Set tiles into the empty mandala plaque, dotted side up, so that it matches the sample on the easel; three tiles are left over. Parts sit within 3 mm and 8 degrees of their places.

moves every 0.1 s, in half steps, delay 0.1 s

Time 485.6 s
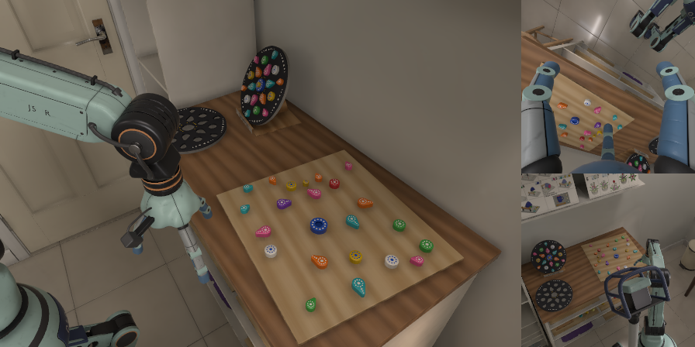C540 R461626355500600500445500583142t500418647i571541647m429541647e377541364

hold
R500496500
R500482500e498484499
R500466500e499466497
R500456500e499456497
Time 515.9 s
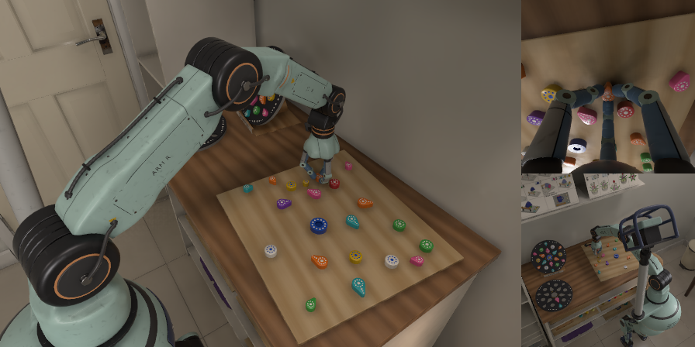C540 R538670447500600500598500478015t500485646i513508646m486509646e484563395

Ri488492493
Rm511493494
Rt500511495i486491492m513492493
Rt500511494i485490491
R500498500m514492492
R500496500
R500496500t500512494
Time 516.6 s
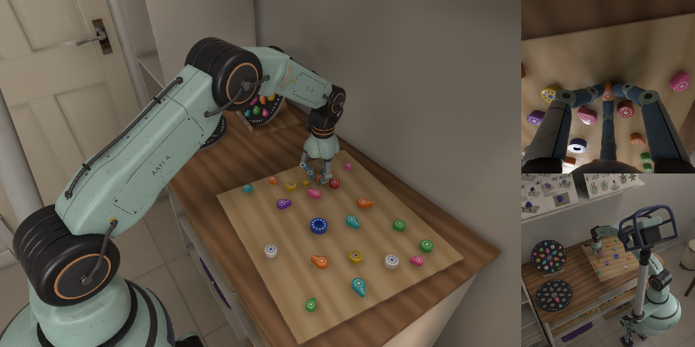C540 R538670447500600500598500478016t500485646i513508646m485509646e484563395

R500494500t500513494i483489490m516491491
R500490500t500514493i482489489
R500484500m516490490
R497480501i483489489
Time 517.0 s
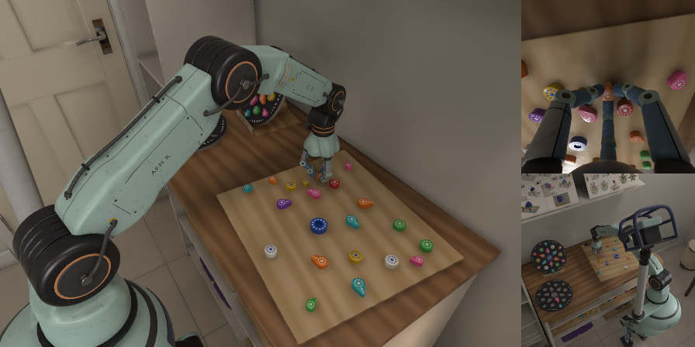C540 R538669447500600500598500478015t500485646i513508646m486509646e484562395

R492474507
R483470513500496500500
R460478530500488500500
R433488549500482500500
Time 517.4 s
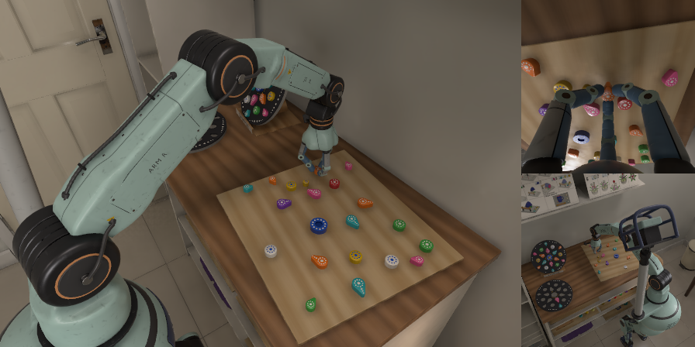C540 R535663449500600500598500480015t500485646i513508646m486508645e480558395

R414496566500478500500
R401498577500474500500
R395500580500472500500
R393500579502472501500m516491491
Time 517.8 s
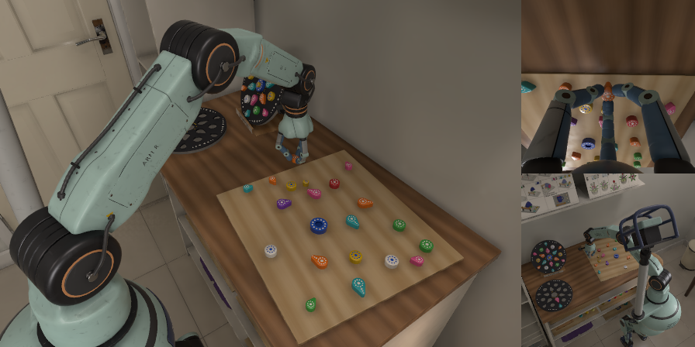C540 R519662462501600500600499495015t500485646i513508646m486508645e473557400

R393500579501472503500
R395500580499472502500
R397500580500472500500
R397500580502472501500
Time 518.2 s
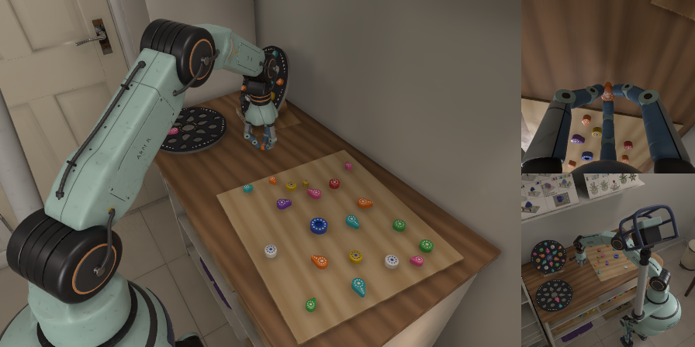C540 R495662480500600499599500517015t500485646i513508646m486508645e462559409

R395500580502472501500
R398500578500474500500t500515492i482488488m517490489
R399502576500474500500t500516492i480487487m519489489
R409504570502476501500
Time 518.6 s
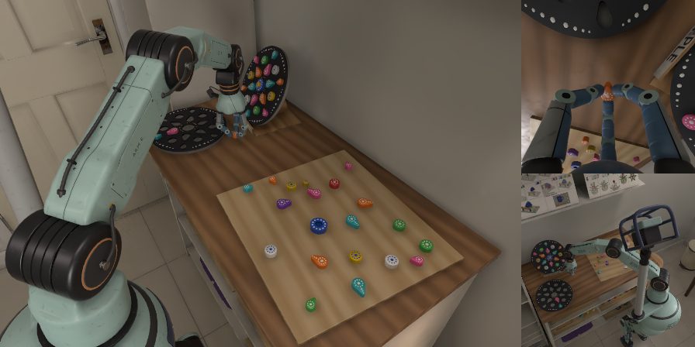C540 R473662497501600499593500537015t500485646i513508646m486508645e451567419

R431508553502482501500t500517491i479487486m520489488
R455516534502488501500t500519490i477486484m522487486
R478518518t500518490i479487485m520488487
R492516507500498500500t500517491i480487486m519489488
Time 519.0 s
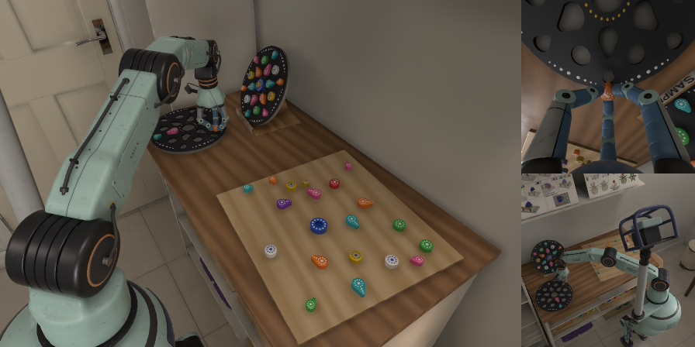C540 R457664509500600500587500550015t500485646i513507646m486508645e442579426

Rt500513493i483489490m515491491
hold
Rt500514493
hold
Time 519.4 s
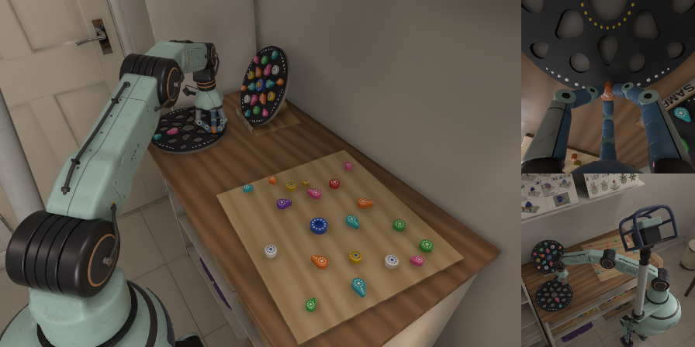C540 R456665509500600500586500550015t500485646i513507646m486508645e442580427

hold
R500506500503500502500
R498512499
R498514499
R500514500502500501500
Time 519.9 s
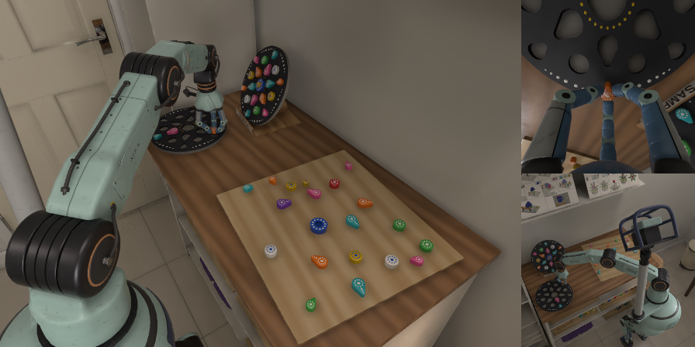C540 R456667509500600501586500550015t500485646i513507646m486508645e442579426

R500512500
R500508500
R500508500
hold
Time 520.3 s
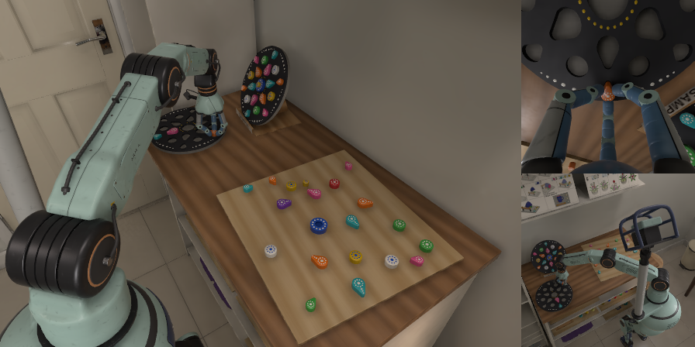C540 R456670509499600502586500550015t500485646i513507646m486508645e443580426

R500504500
hold
hold
Rt500507497i491494495m508495496
Rt500499500i499500500m501500500
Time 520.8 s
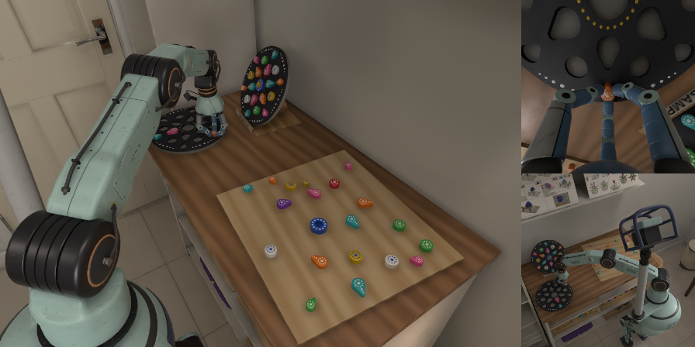C540 R456670509499600502586500550015t500485646i513508646m486509645e443580426

Rt500498500i502501500m498501500
Rt500496500i504502500m497502500
Rt500496500i504502500m496502500
Rt500496500
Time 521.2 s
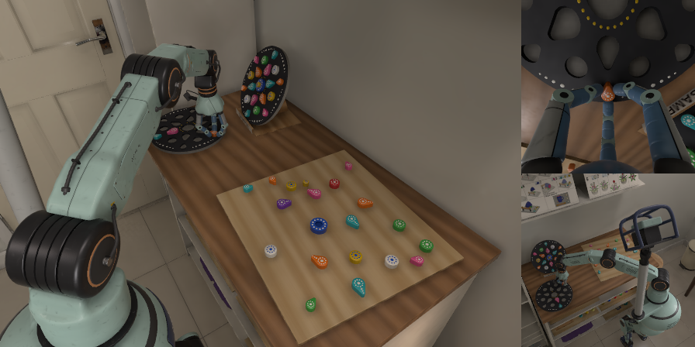C540 R456670509499600502586500550020t500482646i516509646m484510646e443580426

Rt500496500i503501500
Ri503501500m498501500
R500496500m498501500
R500486500m497502500
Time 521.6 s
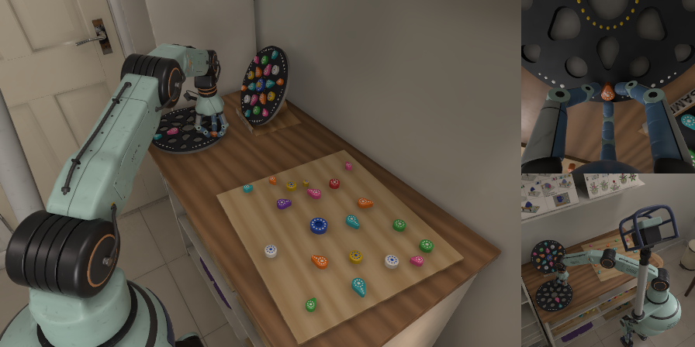C540 R456670509499600502586500550027t500478646i519510646m481511645e443580426

R501474498t500495501i505503501m496502501
R503466495
R512466479500502500500
R526476455
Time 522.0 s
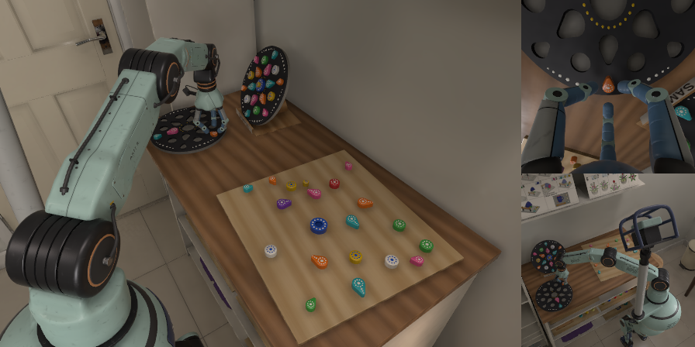C540 R457664507499600502587500550036t500474646i523513647m478513646e443574424

R540486429t500499500
R553494406
R558498393497502501500
R562500386
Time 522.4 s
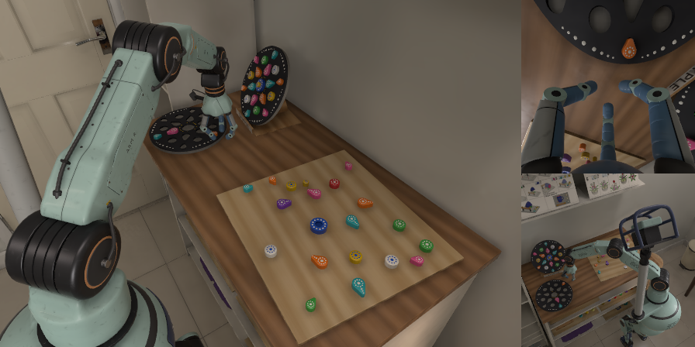C540 R466662492499600502587500549037t500473646i524513647m478513646e448561417

R562500386498502499500
R560500387498502499500
R562500383
R561500388497502501500
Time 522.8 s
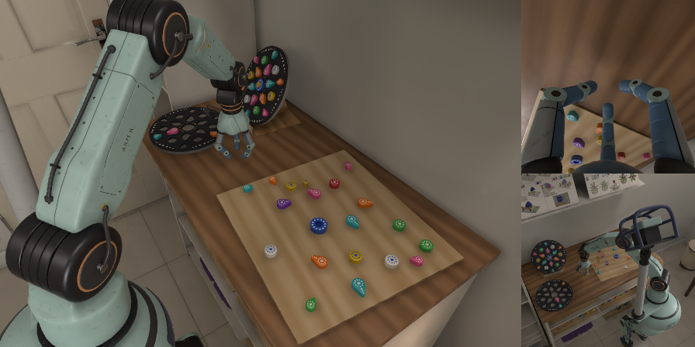C540 R481662463499600502588500548037t500473646i524513647m477513646e457544399

R564500387497504501500
R561500388
R561500388498502499500
R562500386498502499500
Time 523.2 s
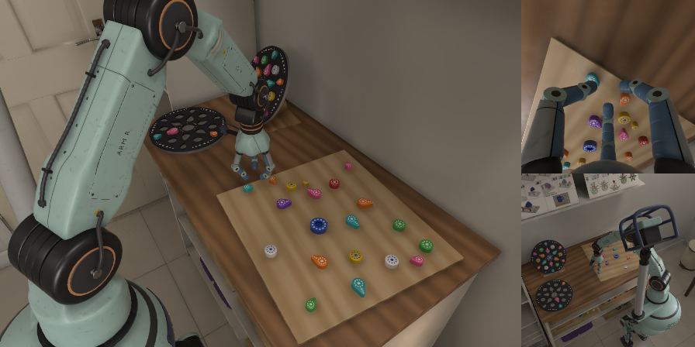C540 R495662438499600502589500546037t500473646i524513647m477513646e462536387

R561502388498502499500
R561502388498502499500
R561500388498502499500
R562500386
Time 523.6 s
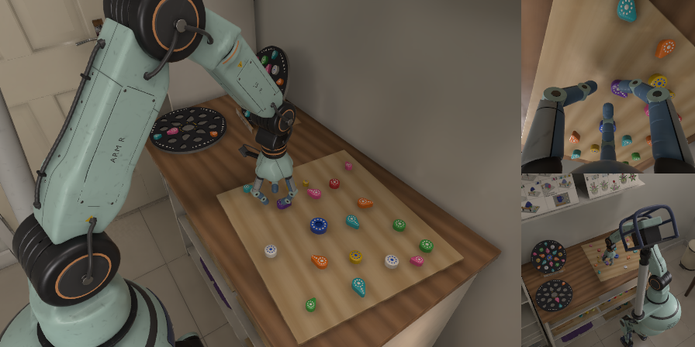C540 R508662414499600502589500545037t500473646i524513647m477513646e467532375

R563500384498502499500
R563500389
R561500392497502498500
R557502399
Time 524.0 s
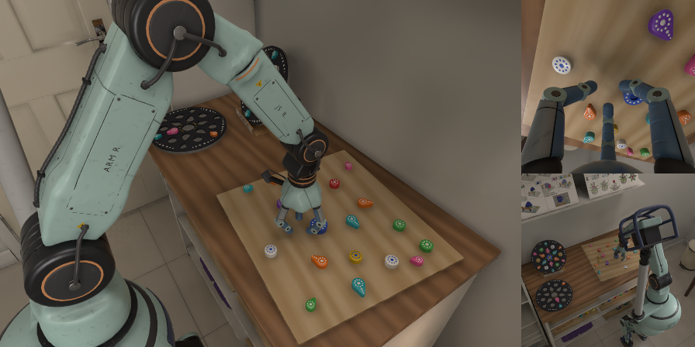C540 R520662392500600502590500544037t500473646i524513647m477513646e471531367

R548506415498502499500
R534514441
R519518467
R508516486
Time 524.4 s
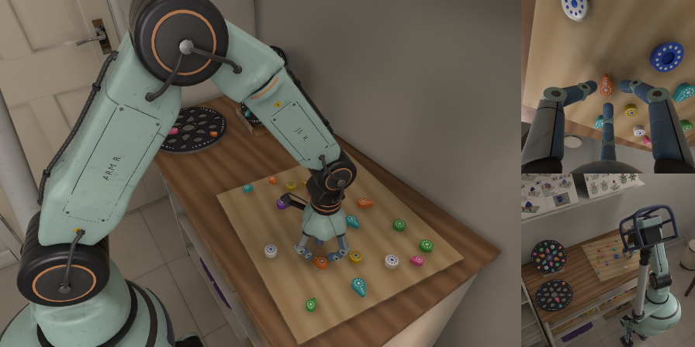C540 R529664375500600501590500543037t500473646i524513647m477513646e477533360

R502512497
hold
hold
hold
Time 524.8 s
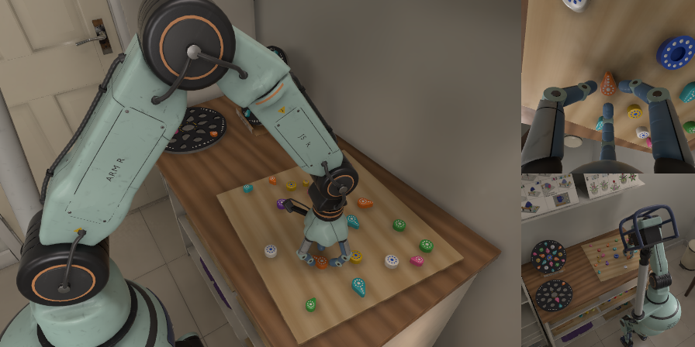C540 R530666375500600501590500543037t500473646i524513647m477513646e478534360

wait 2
R499508502
R499516502
R499518502
R500516500
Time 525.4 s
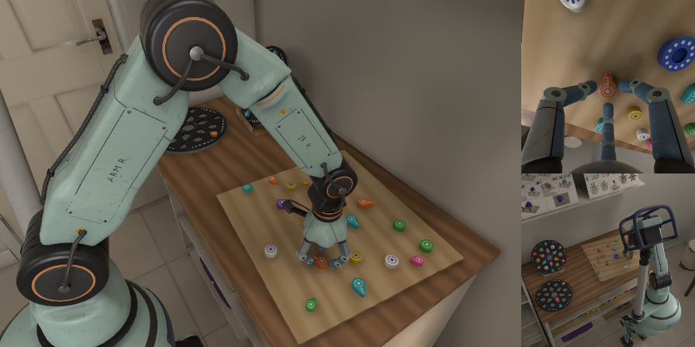C540 R530668375500600501590499543037t500473646i524513647m477513646e480535361

R500512500
R500506500t500505500i495498500m504498500
hold
R500502500t500505500i495497499m504498500
